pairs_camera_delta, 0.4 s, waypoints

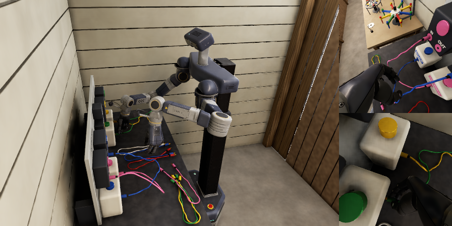R -348 132 1631, -21 97 -13, -12 11 99, 6, tips 11 35 124, 25 55 126, 5 58 126, -10 43 56, -22 42 51. L -114 173 1194, -39 62 68, -33 -79 52, 24, tips 15 -27 124, 24 -66 125, 6 -66 125, -10 -40 66, -21 -39 59. Base. Camera 1014, 2 -86 -51

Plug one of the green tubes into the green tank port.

R: position x=-5 y=+0 z=-2 rotation rx=-0.4 ry=-0.2 rz=+0.6 grip=-6 thumb thumb_x=+6 thumb_y=+28 thumb_z=-12 index index_x=-5 index_y=-15 index_z=-6 middle middle_x=+0 middle_y=-14 middle_z=-7 ring ring_x=+0 ring_y=+0 ring_z=+0 little little_x=+1 little_y=-1 little_z=+1 | L: position x=-1 y=+1 z=+0 rotation rx=+0.0 ry=+0.1 rz=-0.1 thumb thumb_x=+0 thumb_y=-1 thumb_z=+0 index index_x=+0 index_y=+1 index_z=+0 middle middle_x=+0 middle_y=+0 middle_z=+0 ring ring_x=+0 ring_y=+0 ring_z=+0 little little_x=+0 little_y=+0 little_z=-1 | base forward=+0 left=+0 turn_left=+0.0
